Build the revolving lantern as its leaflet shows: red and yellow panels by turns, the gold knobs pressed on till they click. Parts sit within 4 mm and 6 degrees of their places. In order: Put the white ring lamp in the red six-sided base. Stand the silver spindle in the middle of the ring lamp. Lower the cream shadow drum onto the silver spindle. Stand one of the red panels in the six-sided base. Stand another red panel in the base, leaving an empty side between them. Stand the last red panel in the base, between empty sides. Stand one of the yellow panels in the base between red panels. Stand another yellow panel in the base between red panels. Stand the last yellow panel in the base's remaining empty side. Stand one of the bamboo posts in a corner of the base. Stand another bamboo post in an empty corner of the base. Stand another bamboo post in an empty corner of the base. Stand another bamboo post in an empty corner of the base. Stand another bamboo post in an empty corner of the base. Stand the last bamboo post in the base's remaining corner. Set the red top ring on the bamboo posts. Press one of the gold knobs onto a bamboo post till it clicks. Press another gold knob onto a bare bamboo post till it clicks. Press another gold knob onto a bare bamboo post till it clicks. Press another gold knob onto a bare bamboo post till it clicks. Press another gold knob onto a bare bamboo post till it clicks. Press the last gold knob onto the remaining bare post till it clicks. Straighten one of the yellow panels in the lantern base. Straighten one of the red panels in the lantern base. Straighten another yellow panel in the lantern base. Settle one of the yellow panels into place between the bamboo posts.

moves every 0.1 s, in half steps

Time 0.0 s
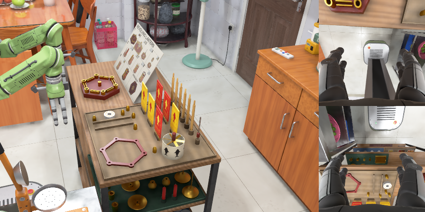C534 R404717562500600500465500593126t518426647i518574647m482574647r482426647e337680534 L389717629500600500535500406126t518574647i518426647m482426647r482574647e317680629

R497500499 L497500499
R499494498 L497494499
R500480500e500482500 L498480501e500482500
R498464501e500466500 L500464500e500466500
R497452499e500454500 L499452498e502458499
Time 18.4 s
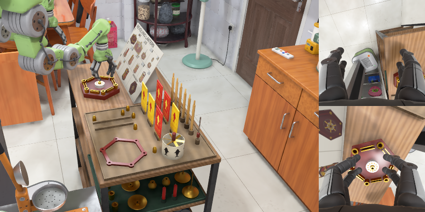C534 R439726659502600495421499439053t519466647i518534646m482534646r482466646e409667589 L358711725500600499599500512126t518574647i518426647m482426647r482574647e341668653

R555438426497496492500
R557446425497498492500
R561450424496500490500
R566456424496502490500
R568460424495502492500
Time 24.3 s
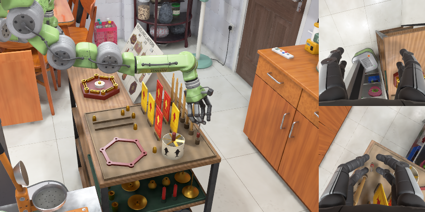C534 R555717557533591473436500423014t519488647i518517646m482517646r482484646e458650559 L358711725500600500599500512126t518574647i518426647m482426647r482574647e341668653

Rt500505500i500496500m500496500r500504500
Rt500505500i500496500m500496500r500505500
Rt500505500i500496500m500496500r500505500
Ri500496500m500496500r500505500
Ri500496500m500496500r500505500
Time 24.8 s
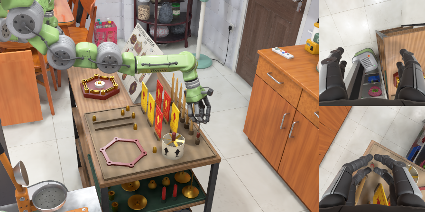C534 R555717557533591473436500423000t519496647i518512646m482511646r482491647e458650559 L358711725500600500599500512126t518574647i518426647m482426647r482574647e341668653

Ri500496500m500496500r500505500
Ri500495500m500501500r500500499
Ri500495500m500501500r500499500
R497496499i500497499m500498499r500502499
R497480499t500504498i500495498m500493498r500507498
R497464499i500495497
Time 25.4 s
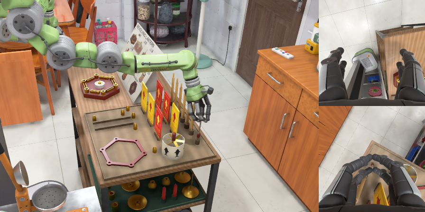C534 R555715557533591473436500423000t519495647i518508647m482509646r482493646e458650559 L358711725500600500599500512126t518574647i518426647m482426647r482574647e341668653

R491454501m500495498
R483450506r500503499
R468444520m500498499r500502499
R451438535500504500500m500498499
R444432549501512497500m500498499r500502499
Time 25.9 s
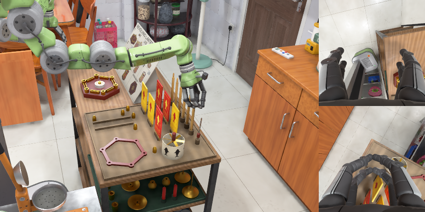C534 R547700563533590473435502424000t519496647i518508646m482508646r482495646e452650561 L358711725500600500599500512126t518574647i518426647m482426647r482574647e341668653

R444430561500516496500i500496498
R447432571501518494500
R451438576501516494500
R453444579502512496500
R450450583502508499500
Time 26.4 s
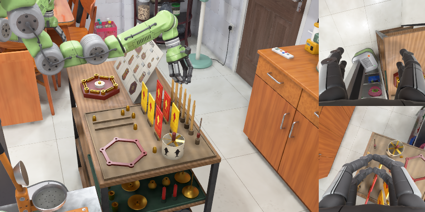C534 R534684580535589471426507433000t519496647i518509646m482508646r482495646e443647569 L358711725500600500599500512126t518574647i518426647m482426647r482574647e341668653

R447458585502504499500e479470539 Le501502502
R442464585t500503498
R434474583503500501500
R428482580504502500500
R424490578503504498500
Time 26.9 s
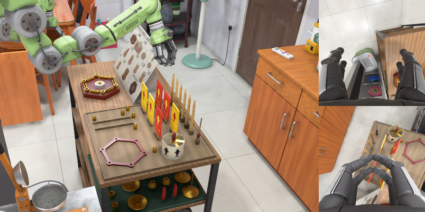C534 R518675603536589472425510434000t519496646i518509646m482508646r482495646e435643578 L358711725500600500599500512126t518574647i518426647m482426647r482574647e341668653

R423496576503506498500
R423502576506508499500t500502499
R424506575506508501500m500497499
R423510574502508503500
R421516573501506506500i500497499
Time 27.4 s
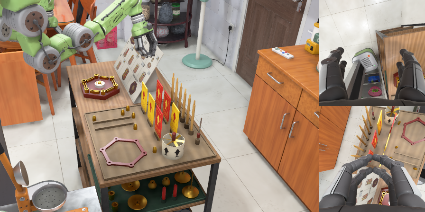C534 R497676624535589473421512440000t519496646i518508646m482508646r482495646e426643586 L358711725500600500599500512126t518574647i518426647m482426647r482574647e341668653

R420520569501506506500
R418520565501508506500
R416524562501512506500
R416526557502514503500m500496499
R413530554504514502500
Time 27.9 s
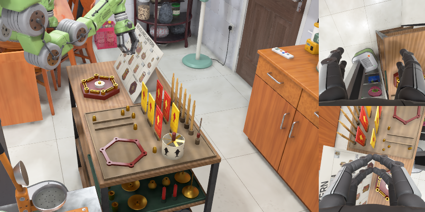C534 R472684644529591470415510448000t519496646i518509646m482508646r482495646e418642595 L358711725500600500599500512126t518574647i518426647m482426647r482574647e341668653

R414534551503514505500
R416538550501514506500
R416540550499512506500
R415542548499510506500
R414542547497510507500e477496543 Le501502502
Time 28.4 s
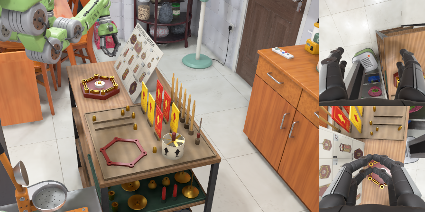C534 R448695658521592466409505459000t519496646i518509646m482508646r482495646e411644605 L358711725500600500599500512126t518574647i518426647m482426647r482574647e341668653

R418538542494508506500r500504498
R427532534496508505500 Le502494503
R444528523498508504500
R461522513498506504500
R480514505499504503500r500503499
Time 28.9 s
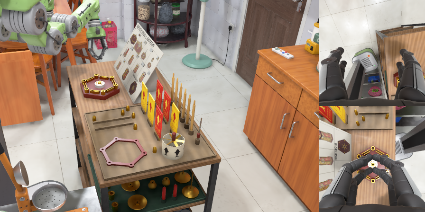C534 R433702665516590460407500465000t519496646i518509646m482508646r482495646e406643614 L358711726500600499599500512126t518574647i518426647m482426647r482574647e341668652

R493508500
R498506497
R500504496
hold
hold
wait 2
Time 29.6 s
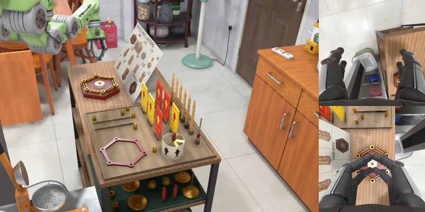C534 R432704666515591460406500465000t519496646i518509646m482508646r482495646e406644615 L358711725500600499599500512126t518574647i518426647m482426647r482574647e341668652

R500500496
R502500492
hold
hold
hold
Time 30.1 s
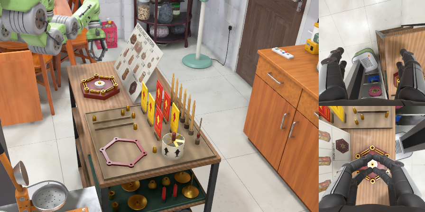C534 R433704665515591460406500465000t519496646i518509646m482508646r482495646e406645614 L358711725500600500599500512126t518574647i518426647m482426647r482574647e341668652

R510490486500496500500
R523482472500492500500t500498499i500500499m500501499r500499499
R540478451500490500500t500488500i500509500m500509500r500490500
R556480435498490501500t500482501i500515501m500514501r500483501
R563486420495490503500t500484501i500514501m500513501r500484501
